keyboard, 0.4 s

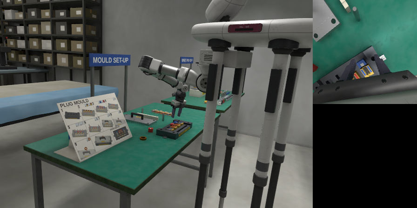R 170 441 1603, -12 98 14, 76 0 65, 54. Base. Camera 523, 1 22 98, 100 -6 0

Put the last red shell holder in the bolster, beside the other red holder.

> a2 r4 w29 k3 e16 l2
